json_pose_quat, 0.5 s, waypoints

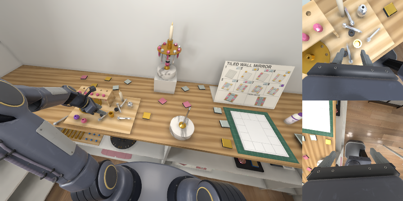R 117 -484 1192, 0 0 -100, -98 -21 0, 110. L 408 375 943, 32 -30 -90, -66 -75 1, 52. Base. Head 8 49. Camera 47 11 1504, 65 9 -75, 14 -99 0
{"right": {"position": [0.117, -0.484, 1.192], "rotation": [0.001, 0.778, -0.628, -0.001], "gripper": 0.110}, "left": {"position": [0.408, 0.375, 0.943], "rotation": [0.085, 0.914, -0.340, 0.207], "gripper": 0.052}, "base": [0.000, 0.000, 0.000], "head": [0.141, 0.855]}

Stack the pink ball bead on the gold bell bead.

{"right": {"position": [0.117, -0.483, 1.193], "rotation": [0.001, 0.778, -0.628, 0.000]}, "left": {"position": [0.357, 0.500, 0.930], "rotation": [0.206, 0.746, -0.575, 0.266]}}
